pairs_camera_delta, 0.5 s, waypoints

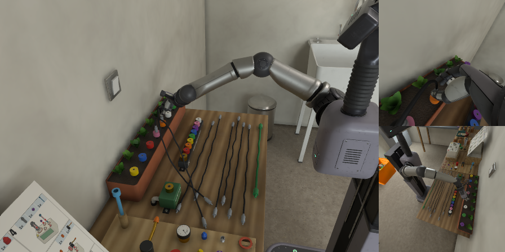R -121 -59 1259, -56 71 42, -7 -55 83, 21, tips 12 23 104, 20 56 106, 5 57 105, -8 34 55. Base. Camera 808, -5 -83 -56

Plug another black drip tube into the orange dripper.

position x=+1 y=+2 z=+2 grip=-14 thumb thumb_x=+0 thumb_y=+7 thumb_z=+0 index index_x=+0 index_y=-9 index_z=-1 middle middle_x=+0 middle_y=-7 middle_z=+0 ring ring_x=+0 ring_y=+0 ring_z=+0 | base forward=+0 left=+0 turn_left=+0.0
